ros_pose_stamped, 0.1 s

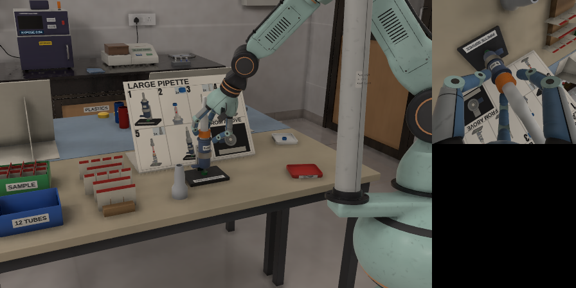R 295 495 152, 25 40 -88, 47 74 48, 51, tips 0 -34 146, 29 17 147, -29 16 147. Base. Camera -902 531 555, 94 -5 -35, -5 -100 1
pose: {position: {x: 0.2947, y: 0.4948, z: 0.1522}, orientation: {x: 0.269, y: 0.931, z: 0.237, w: 0.067}}
gripper: {position: 0.0512}
thumb: {thumb_x: 0.0000, thumb_y: -0.0339, thumb_z: 0.1463}
index: {index_x: 0.0293, index_y: 0.0167, index_z: 0.1466}
middle: {middle_x: -0.0290, middle_y: 0.0164, middle_z: 0.1467}
base: {forward: 0.0000, left: 0.0000, turn_left: 0.000}

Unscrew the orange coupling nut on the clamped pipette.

pose: {position: {x: 0.2940, y: 0.4965, z: 0.1522}, orientation: {x: 0.377, y: 0.893, z: 0.227, w: 0.095}}
gripper: {position: 0.0509}
thumb: {thumb_x: 0.0000, thumb_y: -0.0340, thumb_z: 0.1462}
index: {index_x: 0.0297, index_y: 0.0162, index_z: 0.1467}
middle: {middle_x: -0.0293, middle_y: 0.0162, middle_z: 0.1468}
base: {forward: -0.0001, left: 0.0000, turn_left: 0.000}
